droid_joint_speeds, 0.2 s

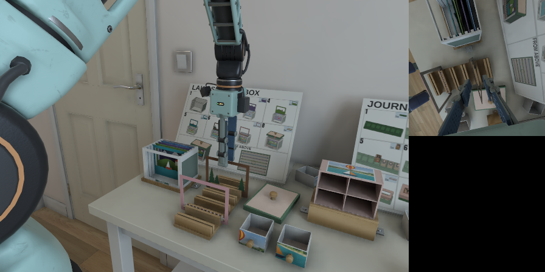R joints 10 40 18 89 -15 54 -76, 580 22 121, 0 -1 -100, 100 -1 0, 34. Torso joints 353. Base. Camera -20 -228 400, 83 45 -33, 47 -88 1

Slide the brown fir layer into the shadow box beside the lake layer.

[0.00, 0.01, 0.00, -0.01, 0.00, 0.00, 0.00, 1.00, 0.000, 0.000, 0.000, 0.00]
